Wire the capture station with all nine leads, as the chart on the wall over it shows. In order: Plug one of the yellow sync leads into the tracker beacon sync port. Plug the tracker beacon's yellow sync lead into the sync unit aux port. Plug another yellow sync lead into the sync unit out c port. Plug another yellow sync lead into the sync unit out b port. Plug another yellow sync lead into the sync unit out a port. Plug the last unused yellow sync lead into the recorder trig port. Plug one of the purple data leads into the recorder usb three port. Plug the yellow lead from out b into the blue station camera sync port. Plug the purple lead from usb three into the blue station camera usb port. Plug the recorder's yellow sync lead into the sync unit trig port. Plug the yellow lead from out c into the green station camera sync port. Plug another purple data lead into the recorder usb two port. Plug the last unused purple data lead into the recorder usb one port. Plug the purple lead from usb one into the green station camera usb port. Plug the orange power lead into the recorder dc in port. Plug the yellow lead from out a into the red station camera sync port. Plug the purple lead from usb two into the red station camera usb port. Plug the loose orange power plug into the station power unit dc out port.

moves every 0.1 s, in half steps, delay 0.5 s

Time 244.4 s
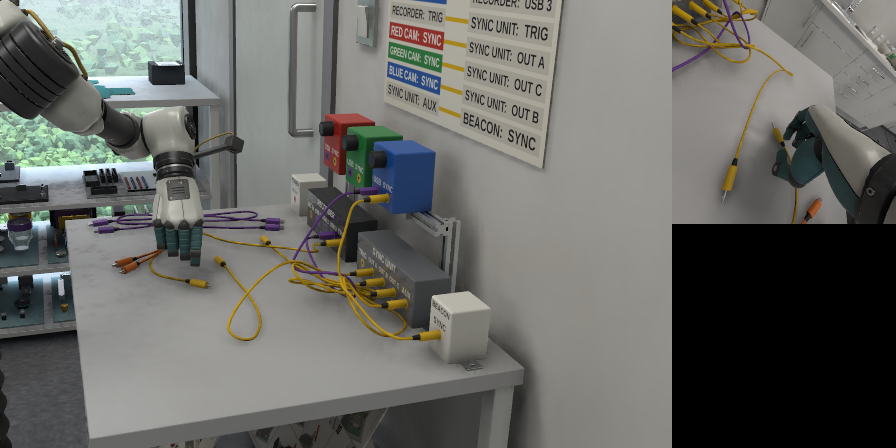C519 R446619546509600502517501401007t518531606i518563608m506544574r490540566l478539560e401540505

hold
hold
hold
R500498503
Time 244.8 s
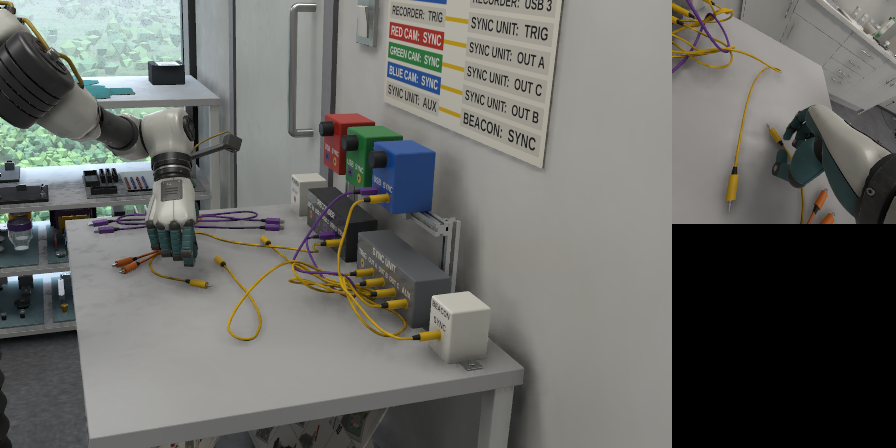C519 R446619545513599501508500400007t518531606i518563608m506544574r490540566l478539560e401542506

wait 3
R496508496
R493518487500504497500
R490524482
R491522483499504499500
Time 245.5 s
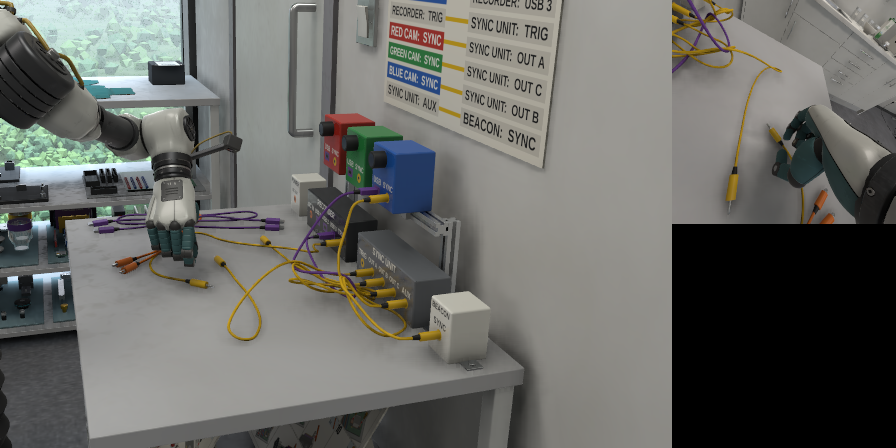C519 R446619545513599501509500400007t518531606i518563608m506544574r490540566l478539560e401542506

R493522490500502500500
R497520497
R499516501
R500510503
R499506501
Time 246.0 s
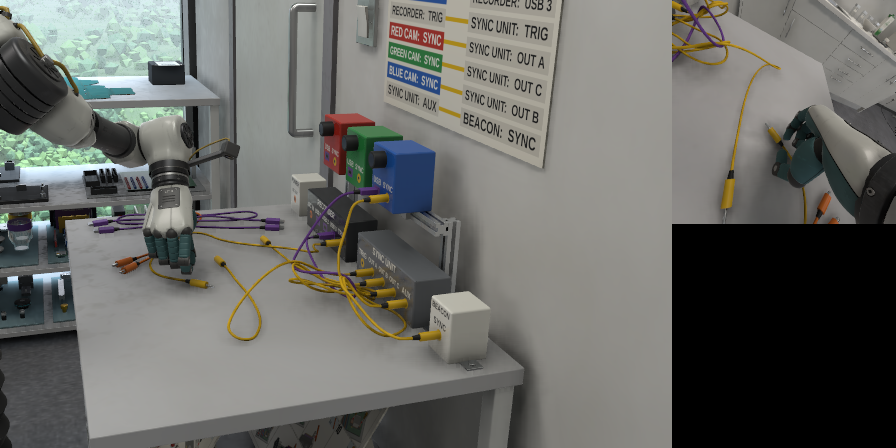C519 R445623543514599501507500400007t518531606i518563608m506544574r490540566l478539560e397545505

R499504501
hold
Rt500501499i500498499
Rt500504498i500495498m500500497r500500498l501500498
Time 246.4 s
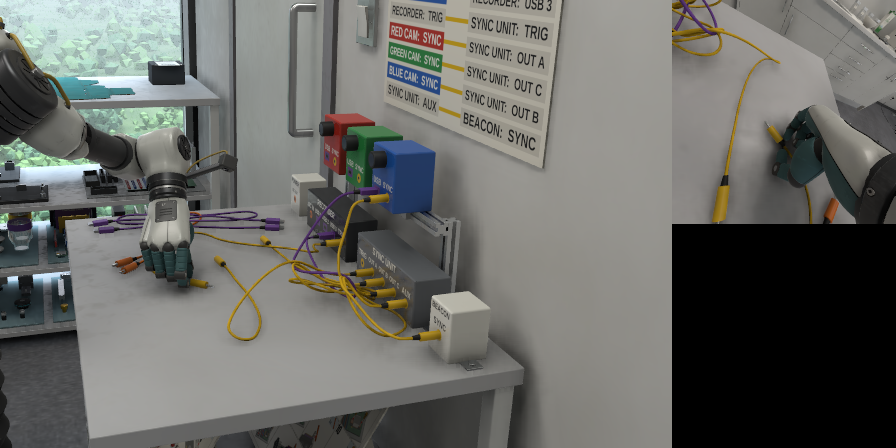C519 R444627542514599501506500400007t518531606i518563608m506544574r490540566l478539560e394548506

Rt500507498i501492497r500500497
Ri501495498m500500497r500500497l501500497
Rt500503500i500497500m500500497r500500497
Rt500502500i500498500m500500497r500500497l501500497
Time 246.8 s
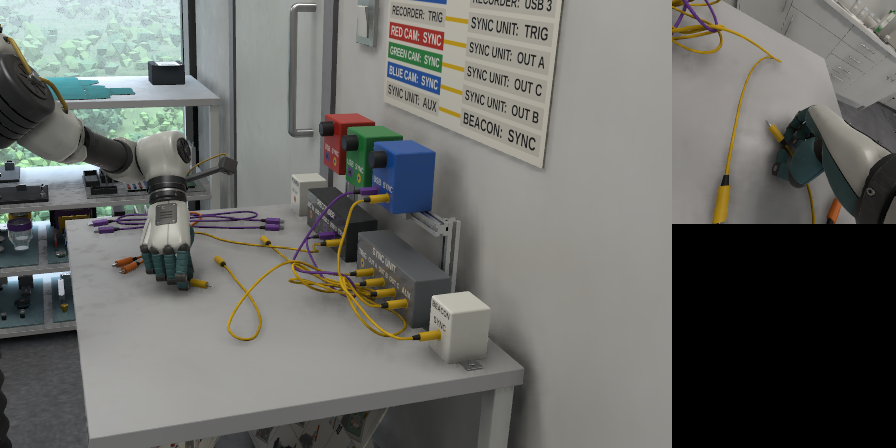C519 R445628542514599501506500400007t518531606i518563608m506544574r490540566l478539560e394549507

Rt501506498i501494498m500500497r500500497
Rt501508497i501492497m500500497r500500497l500500498
Rt501506498i501494498m500500497r500501497l500500498
Ri501495499m500500497l500500498
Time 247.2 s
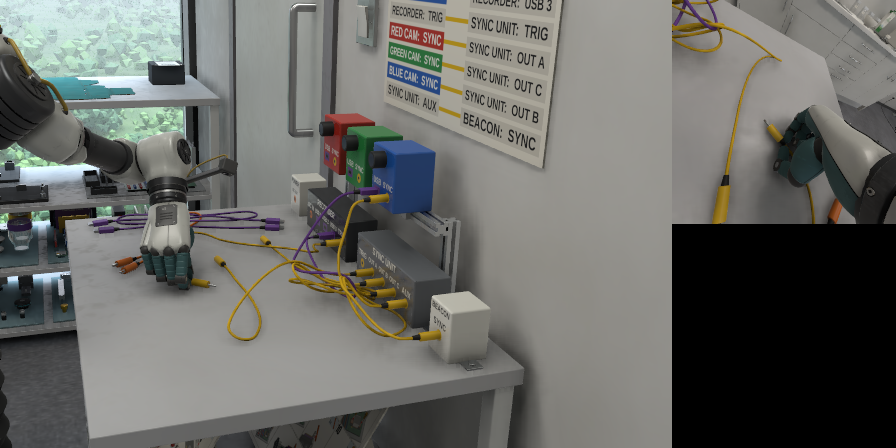C519 R445629542514599501506500400000t518537604i519556605m507544571r490540563l479539557e393549507

R499494501t501507498i501494498m500500497r500501498l500501498
R499490501t501508497i501493497m500501498
R500484503m500501498r499501499
R499480504t501505498i501496498r499501499l500501499
